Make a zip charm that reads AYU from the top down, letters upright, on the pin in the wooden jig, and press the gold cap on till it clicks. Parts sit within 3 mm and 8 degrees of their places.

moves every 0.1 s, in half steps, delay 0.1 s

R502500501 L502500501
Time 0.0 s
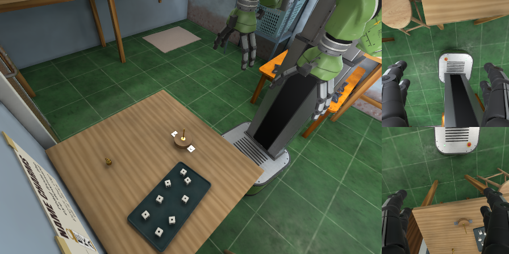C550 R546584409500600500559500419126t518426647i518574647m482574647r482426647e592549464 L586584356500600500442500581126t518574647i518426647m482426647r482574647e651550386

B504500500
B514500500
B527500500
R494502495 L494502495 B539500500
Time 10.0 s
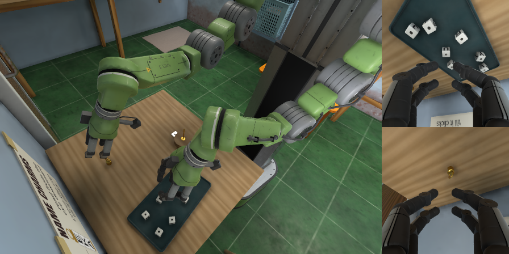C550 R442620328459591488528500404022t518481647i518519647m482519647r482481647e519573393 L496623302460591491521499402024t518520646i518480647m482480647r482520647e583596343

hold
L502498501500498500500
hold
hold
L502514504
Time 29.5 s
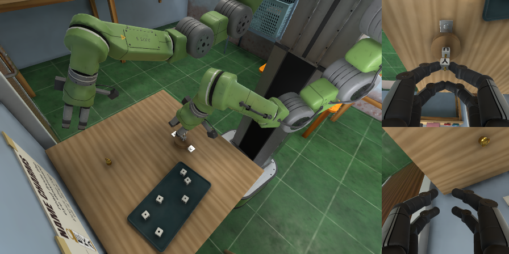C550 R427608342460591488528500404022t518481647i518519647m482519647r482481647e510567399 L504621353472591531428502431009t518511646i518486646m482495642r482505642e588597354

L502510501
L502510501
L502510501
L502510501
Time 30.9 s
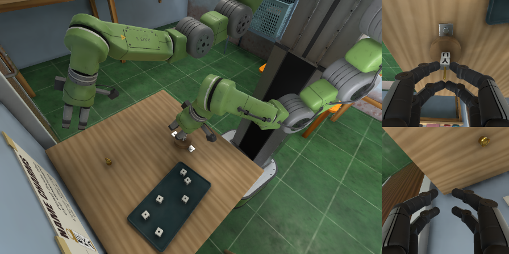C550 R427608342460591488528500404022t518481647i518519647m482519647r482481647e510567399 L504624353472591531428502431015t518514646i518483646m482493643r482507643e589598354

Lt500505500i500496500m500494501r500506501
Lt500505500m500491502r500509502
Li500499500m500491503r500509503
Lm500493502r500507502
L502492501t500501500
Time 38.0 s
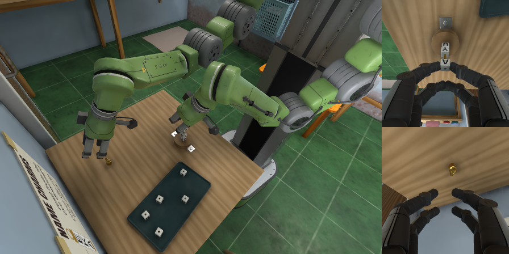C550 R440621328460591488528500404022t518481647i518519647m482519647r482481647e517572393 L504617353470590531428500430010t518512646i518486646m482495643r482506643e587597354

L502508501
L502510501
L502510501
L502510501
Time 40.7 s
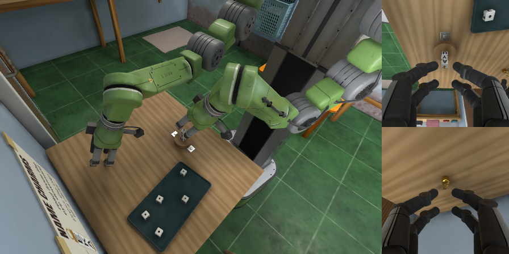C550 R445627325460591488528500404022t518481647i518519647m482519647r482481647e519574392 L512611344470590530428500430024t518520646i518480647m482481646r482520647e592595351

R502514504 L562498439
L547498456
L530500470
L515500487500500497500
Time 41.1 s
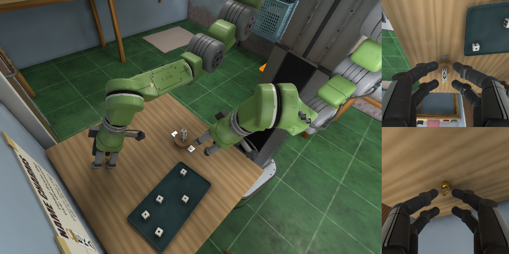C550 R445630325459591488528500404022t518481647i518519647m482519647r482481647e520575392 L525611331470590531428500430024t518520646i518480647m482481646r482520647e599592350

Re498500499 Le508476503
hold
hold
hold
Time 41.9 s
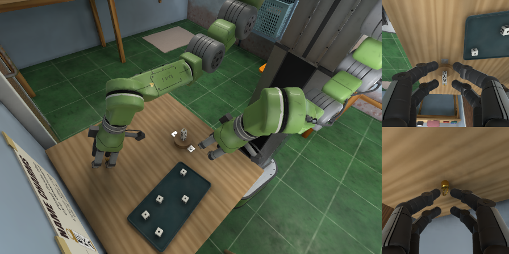C550 R445630325459591488528500404014t518486647i518515647m482515647r482485647e520576392 L526611329471591531428501430024t518520646i518480647m482481646r482520647e601588350

Rt500506500i500495500m500495500r500505500
Rt500506500i500495500m500495500r500505500
Rt500506500i500495500m500495500r500505500
Ri500494500m500495500r500505500
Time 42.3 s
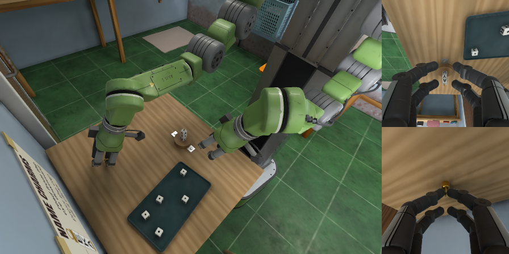C550 R445630325459591488528500404002t518492647i518510647m482510647r482490647e520576392 L526611329471591531428501430024t518520646i518480647m482481646r482520647e601588350

Rt500504498i500496498m500497498r500503498
Rt500513492i500481490m500483491r500517491
Rt500523486i500469480m500472482r500529482
Rt500526484i500464475m500467477r500533477
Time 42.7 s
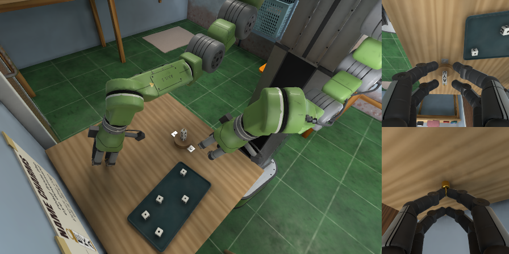C550 R445630325459591488528500404000t518495646i518508646m482506645r482495645e520576392 L526611329471591531428501430024t518520646i518480647m482481646r482520647e601588350

R500490503t500524485
R500472503
R503450502500498500500
R506424502500492500500
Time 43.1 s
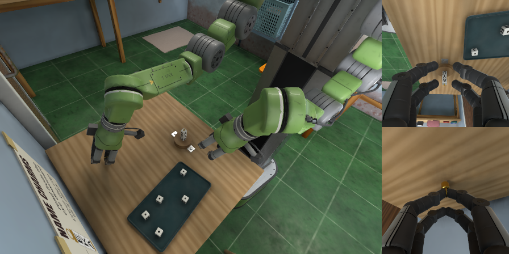C550 R445627325460591488528500404000t518496646i518508646m482505645r482496645e520575392 L526611329471591531428501430024t518520646i518480647m482481646r482520647e601588350

R515406507498488499500
R535408517501486498500
R559424525501484498500
R583450534501484498500
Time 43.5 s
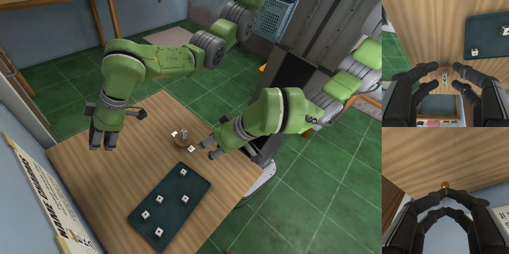C550 R450609327461591484536500407000t518496646i518508646m482505645r482496645e521574393 L526611329471591531428501430024t518520646i518480647m482481646r482520647e601588350

R596472539501484498500
R602488541501484498500
R602494541501484498500
R602496541501486498500
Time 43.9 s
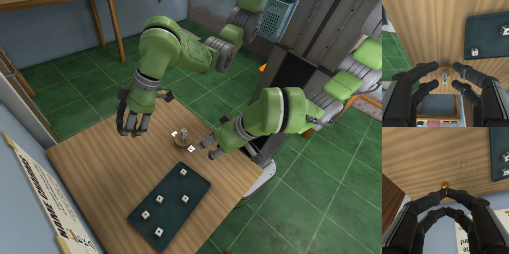C550 R469604335463591480547499412000t518496646i518508646m482505645r482496645e531581401 L526611329471591531428501430024t518520646i518480647m482481646r482520647e601588350

R602496541501486498500
R602496541501484498500
R601500540503484500500
R595506538502484501500
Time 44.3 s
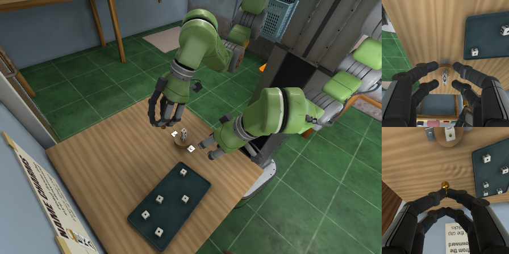C550 R490602343466591475556499417000t518496646i518508646m482505645r482496645e543588412 L526611329471591531428501430024t518520646i518480647m482481646r482520647e601588350

R578516533500488500500
R548528520501492498500
R521530509
R505520504501498498500
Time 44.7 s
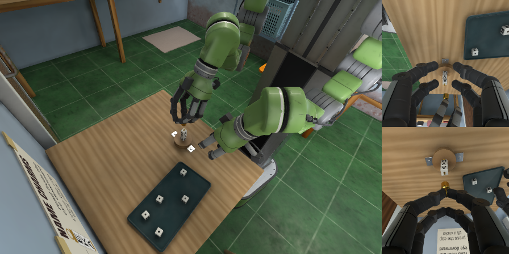C550 R503606348467591473563500422000t518496646i518508646m482505645r482496645e552593421 L527611330471591531428501430024t518520646i518480647m482481646r482520647e601588350

R502506501
hold
hold
R502500504501500498500
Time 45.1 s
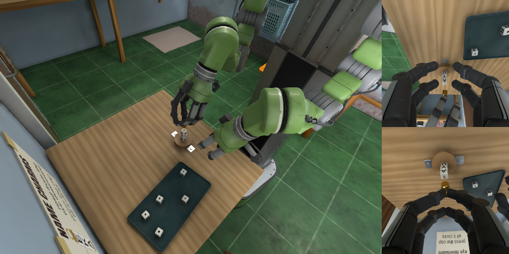C550 R503608348468591473563499422000t518496646i518508646m482505645r482496645e552594422 L526611329471591531428501430024t518520646i518480647m482481646r482520647e601588350

R500502503501500493500
R498504503500500490500
R498506503500500487500
R498506503500500487500
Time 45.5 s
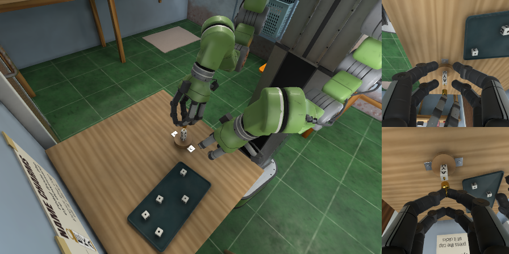C550 R503609348472592474563497422000t518496646i518508646m482505645r482496645e551593422 L526611329471591531428501430024t518520646i518480647m482481646r482520647e601588350

R498504503500500487500
R498506503500500490500
R500508503501500493500
R500510503t500523486i500464475
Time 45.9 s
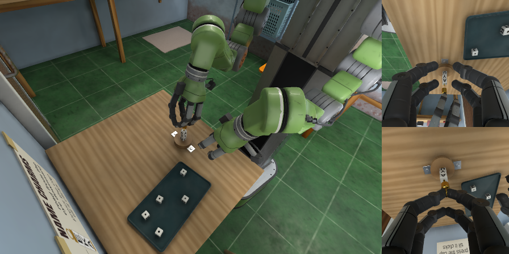C550 R503611349480594474562492422000t518496646i518508646m482505645r482496645e549592421 L526611329471591531428501430024t518520646i518480647m482481646r482520647e601588350

R502510501
R502512501
R503512502
R502508501
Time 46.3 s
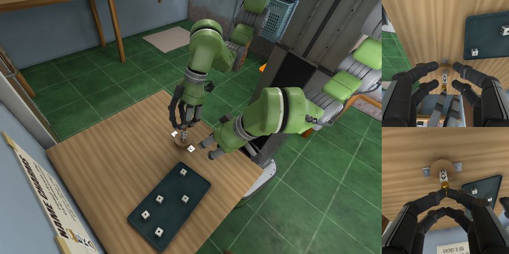C550 R503613349481595474562491422000t518496646i518508646m482505645r482496645e549593421 L526611329471591531428501430024t518520646i518480647m482481646r482520647e601588350

R502504501
hold
hold
R502504501
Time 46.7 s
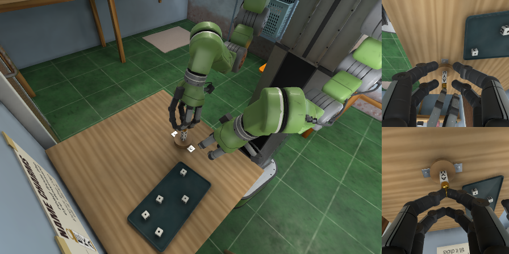C550 R503614349481595474562491422000t518496646i518508646m482505645r482496645e549594422 L526611329471591531428501430024t518520646i518480647m482481646r482520647e601588350

R500508503
R500510503
R502514501
R502518501
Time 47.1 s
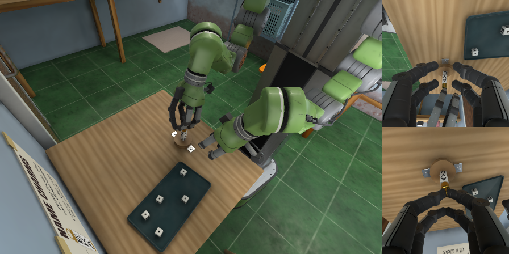C550 R503614349481595474562491422000t518496646i518508646m482505645r482496645e549594422 L527611330471591531428500430024t518520646i518480647m482481646r482520647e601588350

R500522503t500524485i500465476
R500524503
R500524503
hold
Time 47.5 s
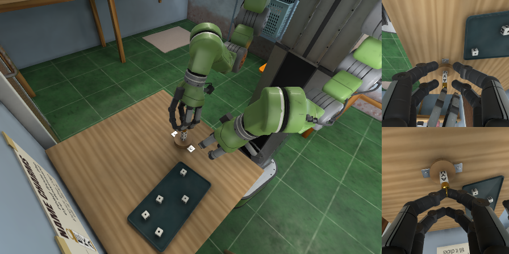C550 R503615349481594473562491422000t518496645i518508646m482505645r482496645e549595422 L527611330471591531428500430024t518520646i518480647m482481646r482520647e601588350

hold
R502518501
R502510501
R500504503
R500500503
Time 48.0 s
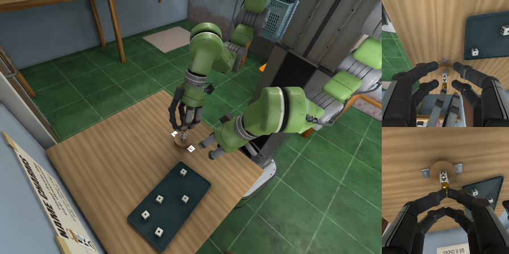C550 R503615349481595474562491422000t518496646i518508646m482505645r482496645e549594422 L527611330471591531428500430024t518520646i518480647m482481646r482520647e601588350

R502500501
R502500501499500502500
hold
hold
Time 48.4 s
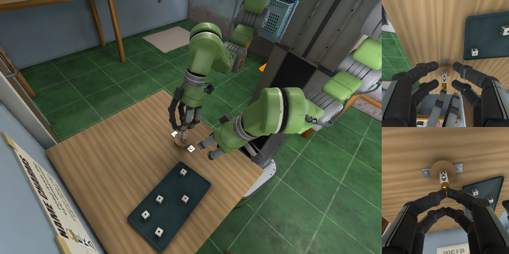C550 R503615349481595474562491422000t518497645i518508646m482505645r482496645e549594422 L526611329471591531428501430024t518520646i518480647m482481646r482520647e601588350

R502500501t500518489i500472483m500475484r500525484
Rt500506497i500490496m500491496r500509496
Rt500499500i500501500m500501500r500499500
Rt500499500m500501500r500499500
Rt500498500i500502500m500501500r500499500
Rt500498500i500502500m500501500r500499500
Rt500493500i500506500m500505500r500495500
Rt500487500i500511500m500512500r500488500
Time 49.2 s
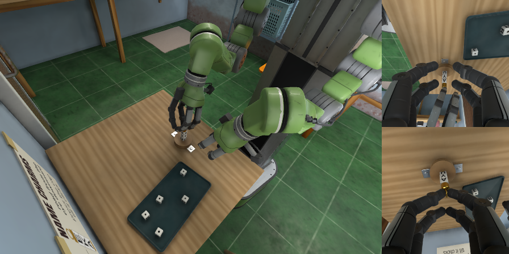C550 R503615349481595474562491422001t518494646i518511646m482508646r482493646e549595422 L526611329471591531428501430024t518520646i518480647m482481646r482520647e601588350

Ri500508500m500510501r500489501
Rt500493501m500507501r500492501
Rm500503501
hold
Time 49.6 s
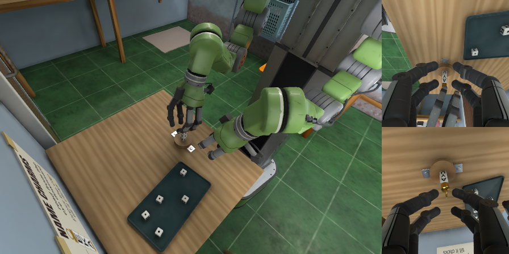C550 R503615349481595474562491422023t518481646i518520646m482518646r482482646e549595422 L526611329471591531428501430024t518520646i518480647m482481646r482520647e601588350

R502496501m500501500r500499500
R502480501
R498462506
R485450526499500504500
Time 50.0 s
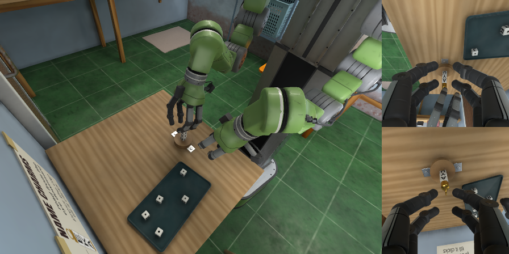C550 R503612349481595474562491422024t518480647i518520647m482519646r482480646e549594421 L526611329471591531428501430024t518520646i518480647m482481646r482520647e601588350

R470450548500502510500
R455466571500502513500
R448484584501502511500
R444496585500502510500
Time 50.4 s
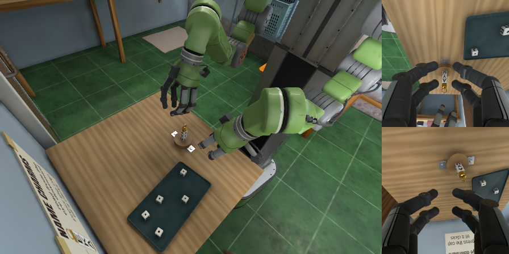C550 R495604360474593474562495422024t518480647i518520647m482520646r482480646e549591425 L526611329471591531428501430024t518520646i518480647m482481646r482520647e601588350

R447498581500502510500
R459498562500502510500
R474498540501502508500
R487498520
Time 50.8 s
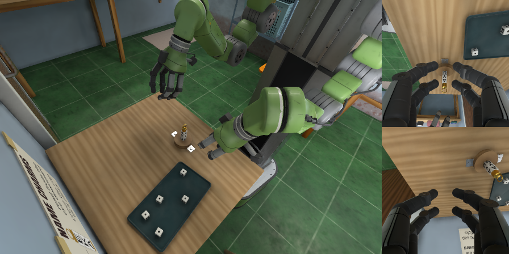C550 R485603374468591473562498421024t518480647i518520647m482520646r482480646e550593432 L526611330471591531428501430024t518520646i518480647m482481646r482520647e601588350

hold
hold
hold
hold
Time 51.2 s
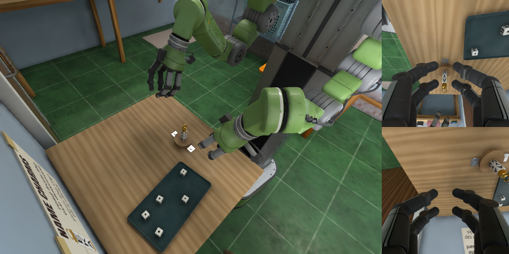C550 R484603376467591474561500421024t518480647i518520647m482520646r482480646e550594433 L526611329471591531428501430024t518520646i518480647m482481646r482520647e601588350

hold
hold
hold
hold
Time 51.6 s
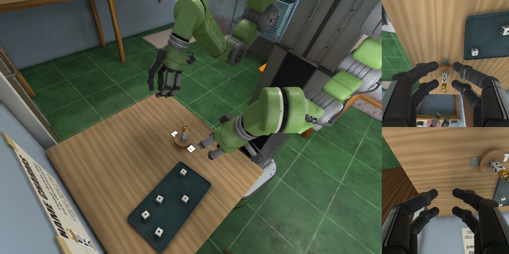C550 R484603376467591474561500421024t518480647i518520647m482520646r482480646e550593433 L526611329471591531428501430024t518520646i518480647m482481646r482520647e601588350

hold
hold
hold
hold
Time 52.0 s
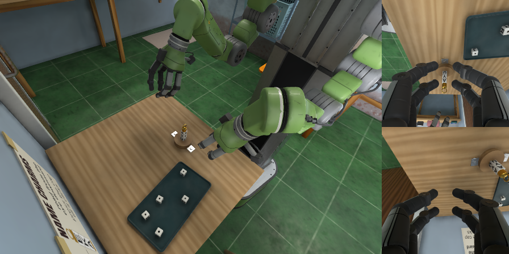C550 R484603376467591474561500421024t518480647i518520647m482520646r482480646e550593433 L526611329471591531428501430024t518520646i518480647m482481646r482520647e601588350

done
